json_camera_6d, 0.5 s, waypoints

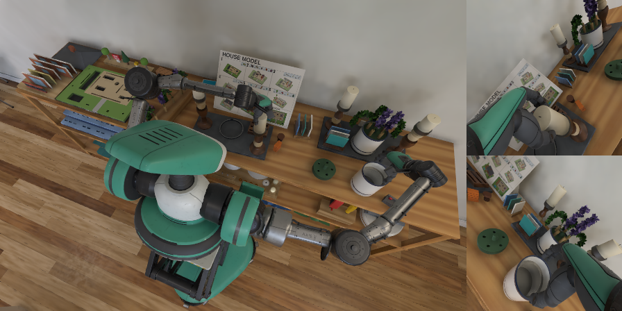R 580 57 926, 2 48 87, 3 -87 48, 75, tips 15 2 124, 24 92 126, 6 92 125, -10 40 66, -22 39 60. L 114 -153 967, 2 49 87, -66 66 -36, 43, tips 15 -16 125, 24 -73 125, 6 -75 125, -10 -42 56, -22 -42 51. Base. Camera 1815, -2 -49 -87
{"right": {"position": [0.580, 0.057, 0.926], "rotation": [-0.999, -0.018, 0.038, 0.034, -0.875, 0.484], "gripper": 0.075, "thumb": [0.015, 0.002, 0.124], "index": [0.024, 0.092, 0.126], "middle": [0.006, 0.092, 0.125], "ring": [-0.010, 0.040, 0.066], "little": [-0.022, 0.039, 0.060]}, "left": {"position": [0.114, -0.153, 0.967], "rotation": [0.749, 0.572, -0.335, -0.663, 0.658, -0.358], "gripper": 0.043, "thumb": [0.015, -0.016, 0.125], "index": [0.024, -0.073, 0.125], "middle": [0.006, -0.075, 0.125], "ring": [-0.010, -0.042, 0.056], "little": [-0.022, -0.042, 0.051]}, "base": [0.000, 0.000, 0.000]}

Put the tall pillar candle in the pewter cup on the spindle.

{"right": {"position": [0.580, 0.057, 0.926], "rotation": [-0.999, -0.018, 0.038, 0.034, -0.874, 0.484], "gripper": 0.075, "thumb": [0.015, 0.002, 0.124], "index": [0.024, 0.092, 0.126], "middle": [0.006, 0.093, 0.125], "ring": [-0.010, 0.040, 0.066], "little": [-0.021, 0.039, 0.060]}, "left": {"position": [0.113, -0.158, 0.959], "rotation": [0.749, 0.572, -0.335, -0.663, 0.657, -0.360], "gripper": 0.052, "thumb": [0.015, -0.010, 0.125], "index": [0.024, -0.080, 0.126], "middle": [0.006, -0.080, 0.125], "ring": [-0.010, -0.042, 0.056], "little": [-0.021, -0.041, 0.051]}, "base": [0.000, 0.000, 0.000]}
